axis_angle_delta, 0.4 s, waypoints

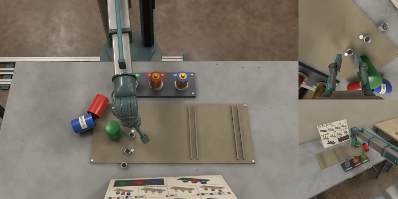R 784 78 54, 0 1 -100, 64 -77 -1, 37. Base. Camera 1167 167 1167, -42 -2 -91, 0 100 -2

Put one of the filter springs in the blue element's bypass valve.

position: 0.2 -0.5 -2.7; rotation: -0.67 0.73 0.13 5.3
